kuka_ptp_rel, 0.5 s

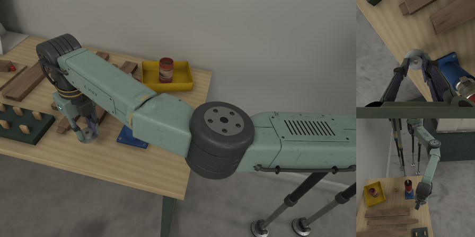R joints -6 93 92 51 86 90 3, 869 -224 92, 0 0 -100, -74 -68 0, 30. Torso joints 618. Base. Camera 691 218 625, -12 -66 -74, -99 10 8

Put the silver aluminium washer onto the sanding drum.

PTP_REL {A1 -0.31, A2 7.52, A3 -5.33, A4 1.67, A5 -2.88, A6 8.61, A7 -2.28}
GRIP(0.0)
